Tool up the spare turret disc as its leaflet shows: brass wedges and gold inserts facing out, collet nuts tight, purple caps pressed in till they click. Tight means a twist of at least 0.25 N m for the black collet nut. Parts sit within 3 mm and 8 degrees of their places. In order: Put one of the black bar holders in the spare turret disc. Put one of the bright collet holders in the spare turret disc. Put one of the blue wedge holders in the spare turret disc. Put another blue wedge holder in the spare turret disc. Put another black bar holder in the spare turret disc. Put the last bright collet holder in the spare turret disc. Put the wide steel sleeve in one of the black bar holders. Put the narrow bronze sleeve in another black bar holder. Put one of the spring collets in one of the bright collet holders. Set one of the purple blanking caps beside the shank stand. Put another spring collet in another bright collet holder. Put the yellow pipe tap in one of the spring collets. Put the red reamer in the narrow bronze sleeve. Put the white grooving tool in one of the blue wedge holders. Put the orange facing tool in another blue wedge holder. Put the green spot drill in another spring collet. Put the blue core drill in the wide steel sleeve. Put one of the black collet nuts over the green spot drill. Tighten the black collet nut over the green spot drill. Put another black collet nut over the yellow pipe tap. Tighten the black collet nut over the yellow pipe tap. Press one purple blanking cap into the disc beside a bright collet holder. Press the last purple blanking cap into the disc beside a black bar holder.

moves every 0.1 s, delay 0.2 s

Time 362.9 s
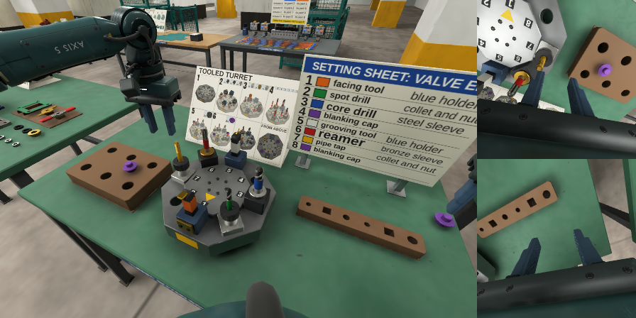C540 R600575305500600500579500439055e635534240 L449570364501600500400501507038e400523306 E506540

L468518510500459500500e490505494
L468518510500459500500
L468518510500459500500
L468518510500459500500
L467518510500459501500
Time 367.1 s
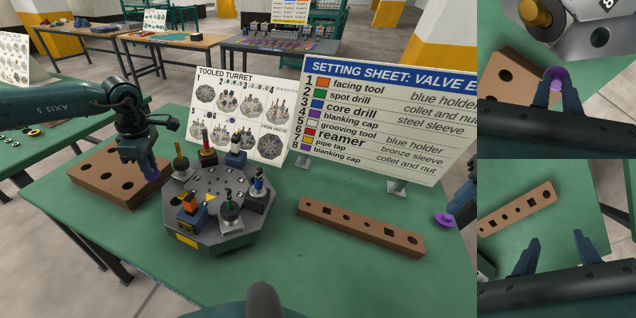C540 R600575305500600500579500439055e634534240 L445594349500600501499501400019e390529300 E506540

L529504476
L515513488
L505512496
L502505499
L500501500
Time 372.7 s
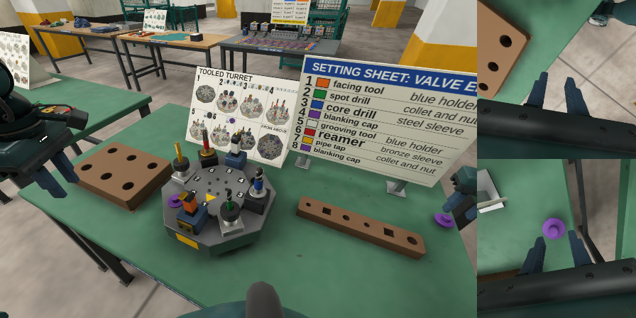C540 R642612335500600500590501456038e629539263 L414575322500600500500500400029e368534265 E506540

hold
R498510502
R497519503499500500500
R497521503
R499517501
R500510500
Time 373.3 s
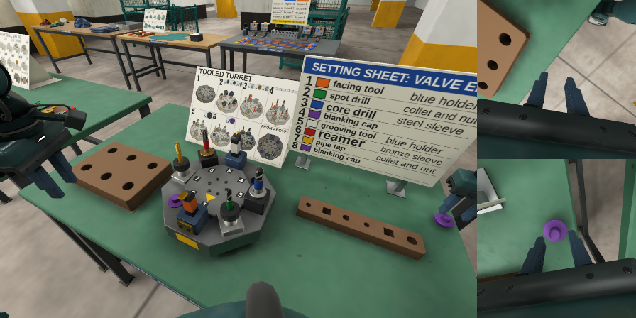C540 R641617336500600500590500456038e628541265 L414575322500600500500500400029e368534265 E506540

hold
hold
R500500500500500500463
hold
hold
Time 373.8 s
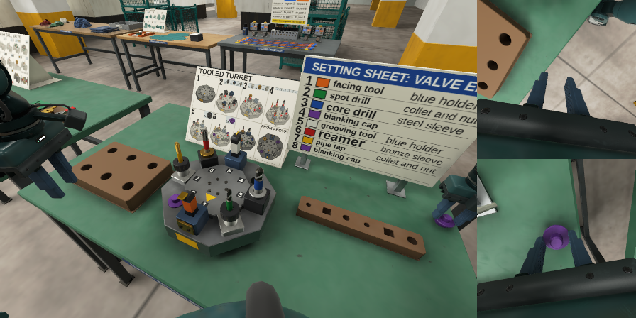C540 R641620336500600500590500456036e628542266 L414575322500600500500500400029e369534265 E506540

hold
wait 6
R499501500
hold
hold
hold
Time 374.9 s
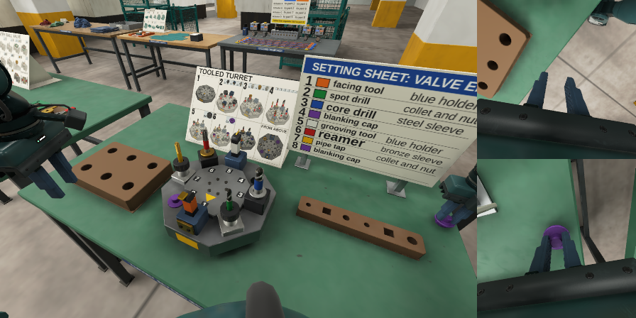C540 R641620336500600500590500456019e628542266 L414575322500600500500500400029e369534265 E506540

R500493500
R496485500
R481481503500503500500
R463483507500506500500
R448487510500509500500e497491506 Le500501500
R441490510500510500500e495491511
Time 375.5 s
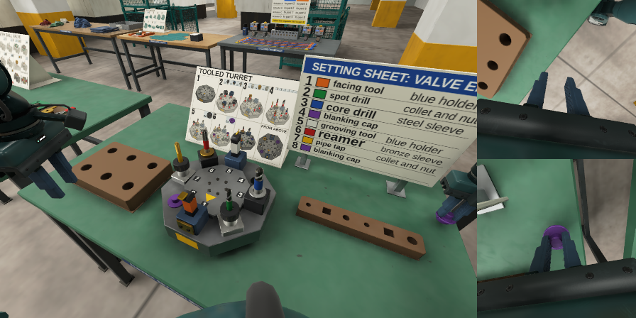C540 R635614337500600500589500454019e628540265 L414575322500600500500500400029e368534265 E506540

R438491510500511500500e493494514
R438491510500511500500e490494519
R438492510500511501500e487493523
R438492511500511501500
R438492511500511501500
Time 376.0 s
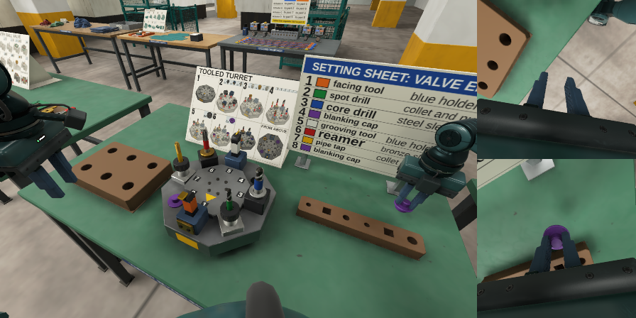C540 R604609342501600500579499438019e624536273 L414575322500600500500500400029e368535265 E506540

R438491511500511500500
R438492510500511500500
R438491510500511501500e471493531
R438491510500511501500e467491531
R439491511500511500500
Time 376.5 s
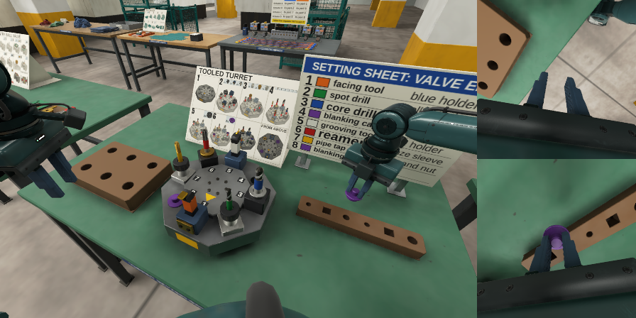C540 R571604347501600500565499424019e611533289 L414575322500600500500500400029e369534265 E506540

R439492511500511500500
R438491510500511501500
R438491510500511501500e455496524
R439492510500510500500
R443492510501510500500
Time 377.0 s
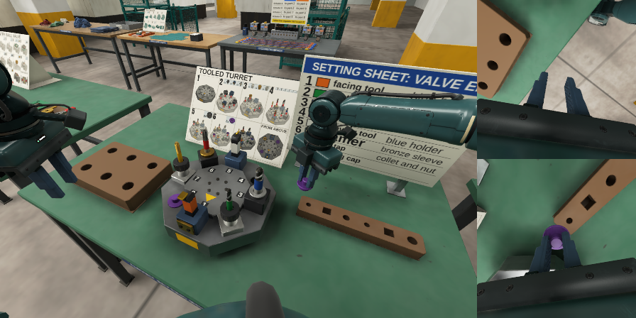C540 R539600353500600499548499412019e590531303 L414575322500600500500500400029e368534265 E506540

R449493509501509500500
R464495506500506500500
R477497503500504500500
R490498502
L500500500
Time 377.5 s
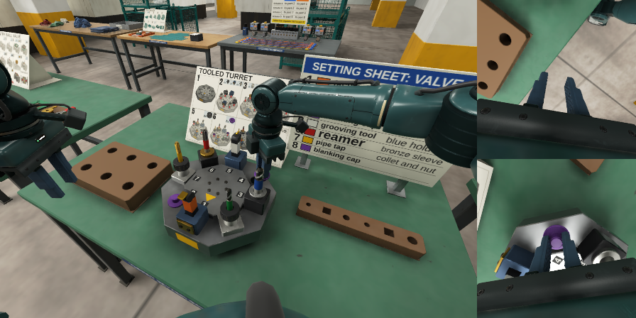C540 R514596357501600499534499406019e570531310 L414575322500600500500500400029e369534265 E506540

hold
R500500500
R500501500
R500505501500500501500
R500510501
R500512501e498503501
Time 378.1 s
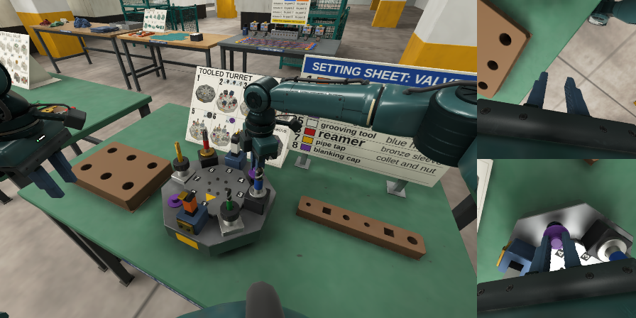C540 R512596357500600500533500406019e569532310 L414575322500600500500500400029e369534265 E506540

R500512500
R499510500501500500500
R500511500
R500513499
R499510499
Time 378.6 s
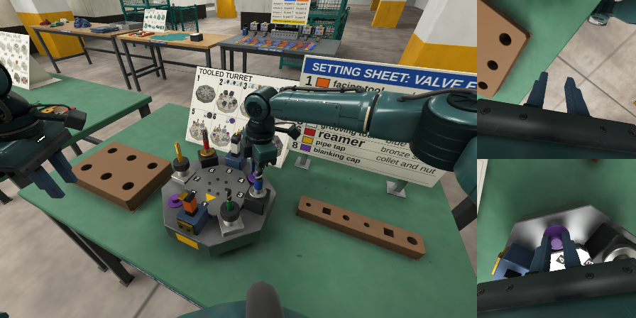C540 R512602358500600501533501406019e569534310 L414575322500600500500500400029e368535265 E506540

R499509499
R499511499
hold
hold
R499508499
R499504499
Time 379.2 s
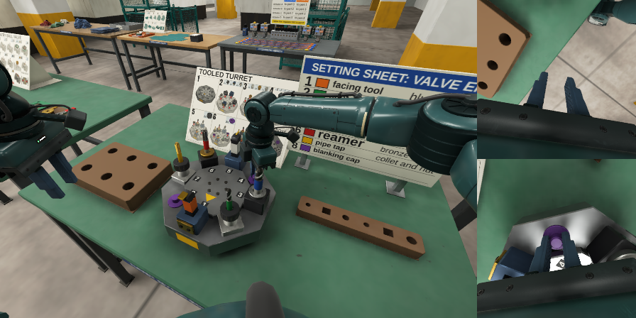C540 R512604358500600501533501406019e569535311 L414575322500600500500500400029e368535265 E506540

R499501499
R499498499
R499497499
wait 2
R499499499499500500514
R499500499499500500510
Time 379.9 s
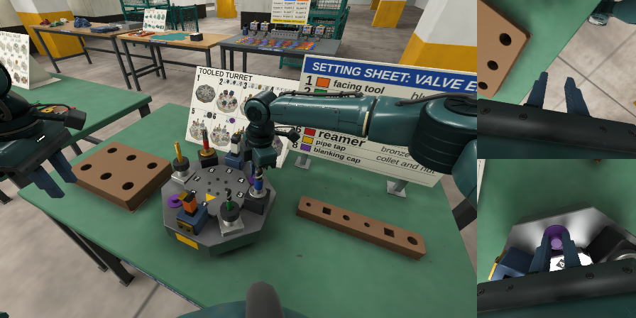C540 R512603357500600501533501406019e569535310 L414575322500600500500500400029e368534264 E506540

hold
R501500500500500500500
R501495500
R500488500
R500476500
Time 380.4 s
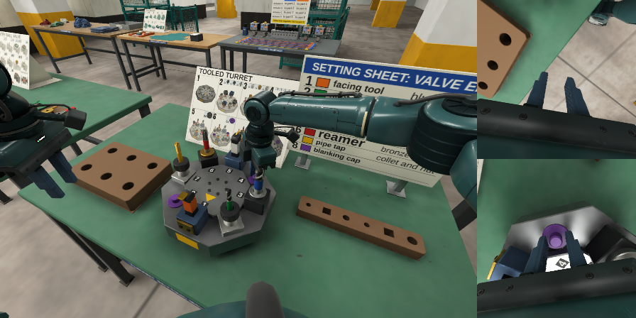C540 R512603357500600500533500406029e569535310 L414575322500600500500500400029e369534265 E506540

R502466500e503480497
R511466494500498500500
R522472486500496500500
R537481478500493500500
R549488471500491500500
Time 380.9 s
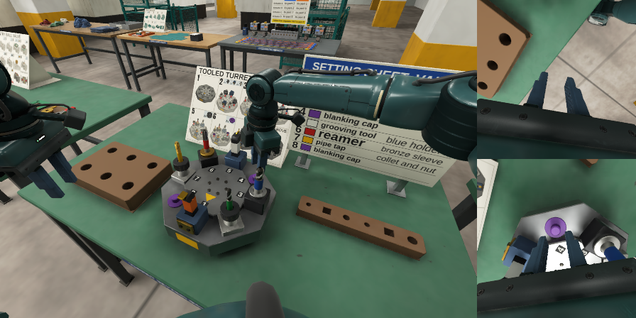C540 R515589356500600500535501406029e575526308 L414575322500600500500500400029e369534265 E506540

R554492468499491500500e557492473
R555493467499491500500e555493468
R554493467499491500500
R555493466499490500500
R555493467499490499500
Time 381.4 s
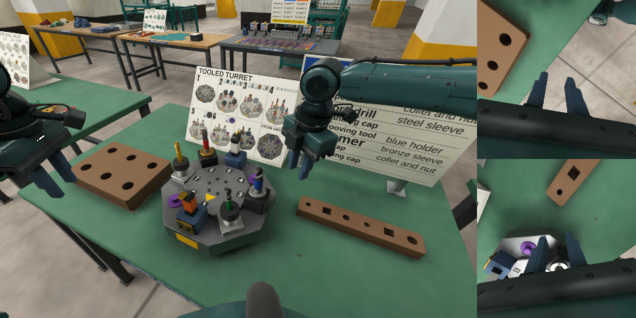C540 R541583340499600501549501413029e604522293 L414575322500600500500500400029e369534265 E506540

R555493467500491499500
R555493467500491499500e538505449
R555492467499490500500e533508447
R555493467499490500500e528511445
R554493467499491499500
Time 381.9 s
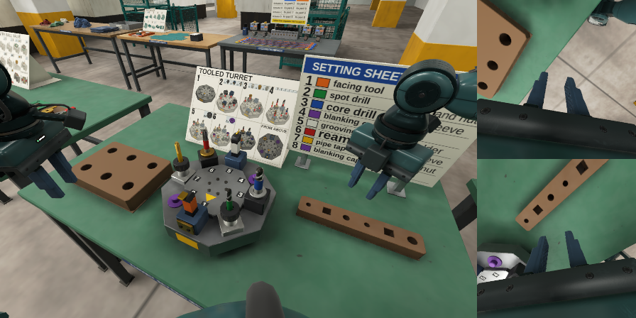C540 R569579323500600501563501422029e626526268 L414575322500600500500500400029e368535265 E506540

R551493469499491499500
R545494473499492499500
R534496480499494500500
R522498488
R510499495500499499500
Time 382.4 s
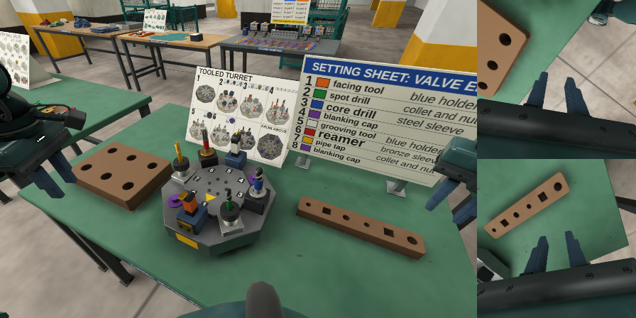C540 R595576307499600500574501433029e634533243 L414575322500600500500500400029e368534265 E506540

R503500499
hold
hold
hold
hold
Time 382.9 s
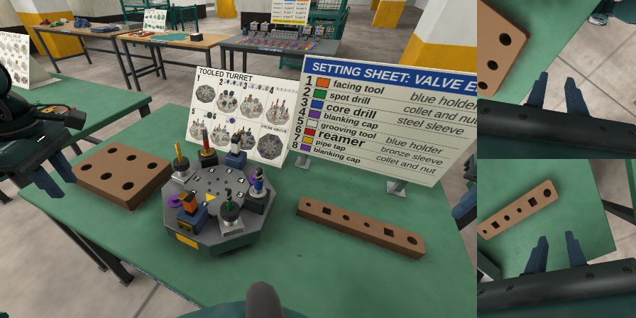C540 R599575305500600500576500435029e634534240 L414575322500600500500500400029e369534265 E506540

hold
hold
hold
hold
hold
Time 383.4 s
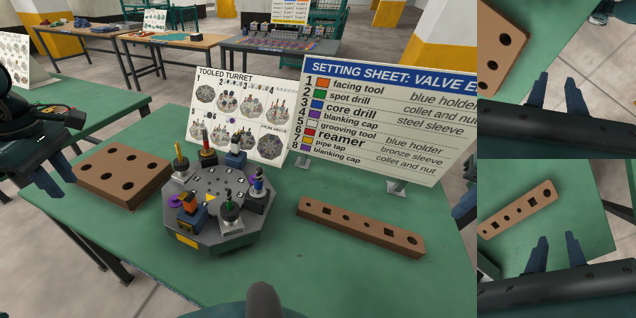C540 R599575305500600500576500435029e634534240 L414575322500600500500500400029e369534265 E506540

hold
hold
hold
hold
hold
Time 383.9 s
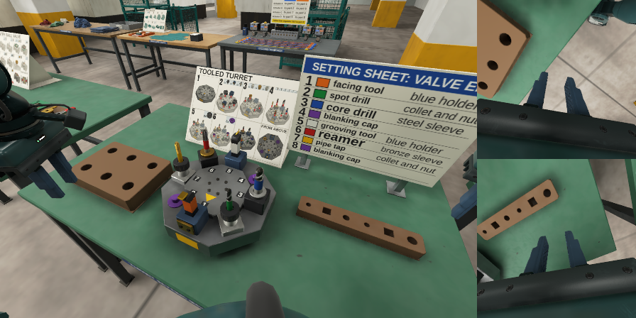C540 R599575305500600500576500435029e634534240 L414575322500600500500500400029e369534265 E506540

done
